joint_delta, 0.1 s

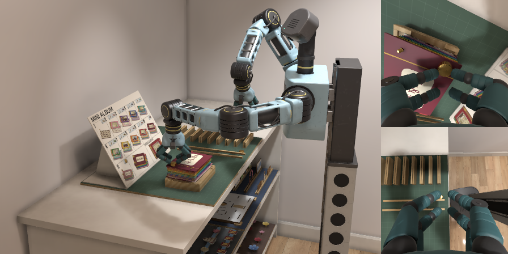R joints 150 7 -122 121 -39 82 87, 284 -102 1029, -7 -47 -88, -99 15 0, 11, tips 19 -13 130, 19 14 131, -19 14 131, -19 -14 131. L joints 89 52 -93 93 -88 82 53, 516 237 907, 2 -9 -100, 98 21 0, 17, tips 19 17 109, 19 -16 108, -19 -15 107, -19 15 108. Torso joints 667. Base. Camera 57 2023 1669, 20 -93 -32, -98 -21 0

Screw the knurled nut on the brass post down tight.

Ri500500500m500499500r500501500 L500501500501500499499483t500495496i500508495m500507495r500493495 B500500500
